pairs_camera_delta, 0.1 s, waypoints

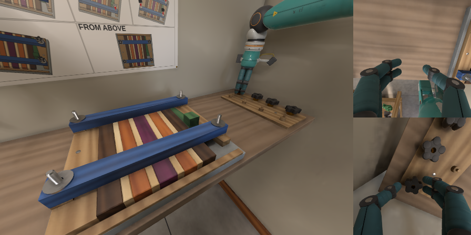R 281 -128 519, -1 83 55, -49 48 -73, 43, tips 0 -31 145, 12 29 147, -12 30 147. L -351 42 81, 0 83 56, 89 -26 38, 44, tips 0 31 145, 12 -30 147, -12 -30 146. Base. Head -22 33. Camera 211, 0 -84 -55

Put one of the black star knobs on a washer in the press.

R: position x=+0 y=+1 z=+0 rotation rx=+0.1 ry=-0.4 rz=-0.1 grip=-3 thumb thumb_x=+0 thumb_y=+4 thumb_z=+0 index index_x=+0 index_y=-4 index_z=+0 middle middle_x=+0 middle_y=-4 middle_z=+0 | L: position x=-1 y=+0 z=+0 rotation rx=-0.4 ry=-0.4 rz=+0.4 grip=+1 thumb thumb_x=+0 thumb_y=+0 thumb_z=+0 index index_x=+0 index_y=+0 index_z=+0 middle middle_x=+0 middle_y=+0 middle_z=+0 | base forward=+0 left=+0 turn_left=+0.0 | head pan=+0.2 tilt=+0.0
